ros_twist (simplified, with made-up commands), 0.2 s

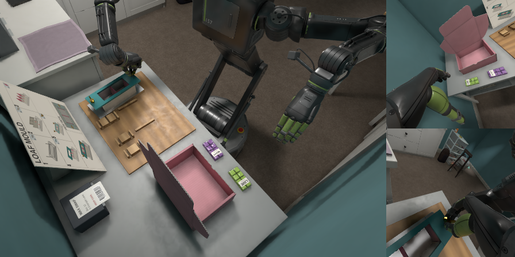R 406 -233 115, 0 0 -100, -95 -31 0, 7, tips 15 37 124, 23 58 125, 7 58 125, -10 43 56, -22 42 51. L 345 441 289, 0 0 -100, -100 0 0, 96, tips 15 12 123, 21 -106 124, 4 -106 125, -13 -107 122, -28 -104 102. Base. Camera 874 468 942, -43 -31 -85, -63 78 3

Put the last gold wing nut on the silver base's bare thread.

right_twist: {linear: {x: 0.001, y: 0.000, z: -0.007}, angular: {x: 0.00, y: 0.00, z: 0.00}}
right_gripper: {position: 0.000}
right_thumb: {thumb_x: 0.000, thumb_y: 0.000, thumb_z: 0.000}
right_index: {index_x: 0.000, index_y: 0.000, index_z: 0.000}
right_middle: {middle_x: 0.000, middle_y: 0.000, middle_z: 0.000}
right_ring: {ring_x: 0.000, ring_y: 0.000, ring_z: 0.000}
right_little: {little_x: 0.000, little_y: 0.000, little_z: 0.000}
left_twist: {linear: {x: 0.000, y: 0.000, z: 0.000}, angular: {x: 0.00, y: 0.00, z: 0.00}}
left_gripper: {position: 0.096}
left_thumb: {thumb_x: 0.000, thumb_y: 0.000, thumb_z: 0.000}
left_index: {index_x: 0.000, index_y: 0.000, index_z: 0.000}
left_middle: {middle_x: 0.000, middle_y: 0.000, middle_z: 0.000}
left_ring: {ring_x: 0.000, ring_y: 0.000, ring_z: 0.000}
left_little: {little_x: 0.000, little_y: 0.000, little_z: 0.000}
cmd_vel: {linear: {x: 0.000, y: 0.000}, angular: {z: 0.00}}
